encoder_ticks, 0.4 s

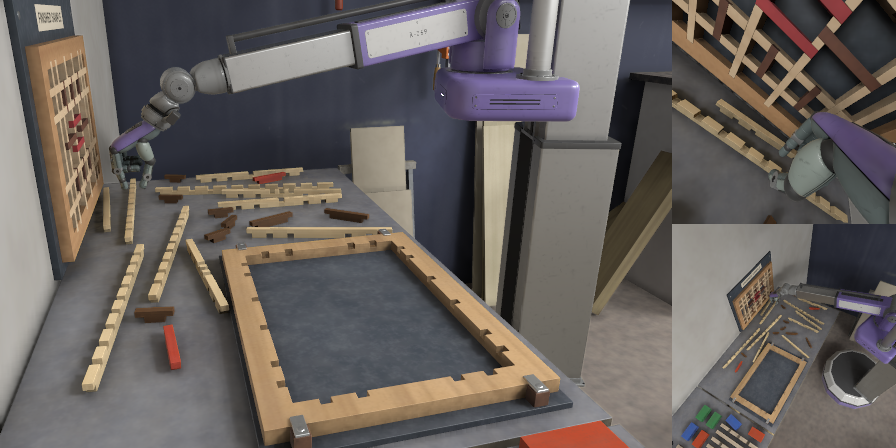R joints -22 79 265 -4 -42 5, 828 331 861, 0 -1 -100, 95 32 0, 8, tips 15 29 122, 16 66 122, 7 37 87, -9 32 78, -18 32 70. Torso joints 700. Base. Camera 333 1503 1202, 5 -94 -34, -100 -5 0
1792,2951,265,2007,1565,2110,8,15,29,122,16,66,122,7,37,87,-9,32,78,-18,32,70,700,0,0,2048

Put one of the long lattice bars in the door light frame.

1779,2937,279,2006,1581,2119,8,15,29,122,16,66,122,7,37,87,-9,31,78,-17,32,71,700,0,0,2048
